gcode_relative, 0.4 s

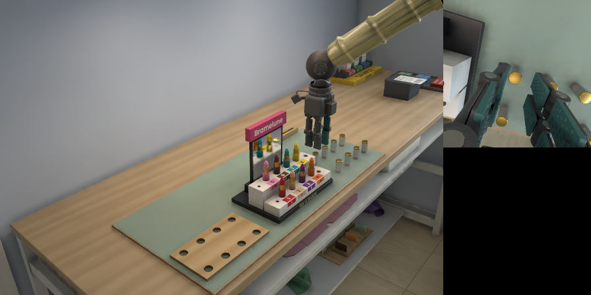R 696 -352 952, 0 1 -100, 0 -100 -1, 30. Base. Camera 82 685 1519, 63 -64 -44, -73 -68 -5

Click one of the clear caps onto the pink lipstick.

G91 G1 X0.1 Y-0.7 Z-5.5 A-0.4 B0.1 C0.0 S29.7
